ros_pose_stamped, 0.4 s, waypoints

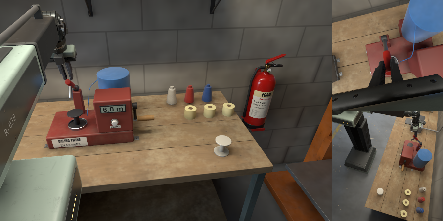R 0 865 250, 0 30 -95, 100 1 0, 15. Camera 261 -150 707, 14 83 -55, 99 -15 1
pose: {position: {x: 0.0005, y: 0.8647, z: 0.2496}, orientation: {x: -0.696, y: -0.702, z: -0.108, w: 0.106}}
gripper: {position: 0.0147}

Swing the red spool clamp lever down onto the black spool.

pose: {position: {x: 0.0012, y: 0.8650, z: 0.2047}, orientation: {x: -0.696, y: -0.702, z: -0.109, w: 0.106}}
gripper: {position: 0.0145}
